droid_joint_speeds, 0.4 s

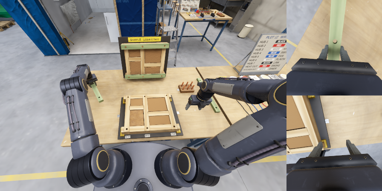R joints 7 15 -11 112 -22 49 -4, 383 -338 192, 0 0 -100, 0 -100 0, 79. L joints 14 65 -21 39 -4 56 14, 676 467 104, 20 14 -97, 56 -83 0, 37. Torso joints 587. Base. Head 0 53. Camera 48 2 773, 61 0 -80, 0 -100 0

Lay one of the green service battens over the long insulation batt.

[-0.01, 0.00, 0.00, 0.00, 0.00, 0.00, 0.01, 0.28, 0.01, 0.01, 0.00, -0.01, 0.00, 0.01, -0.01, 0.75, 0.000, -0.025, -0.289, 0.407, 0.00, 0.00]
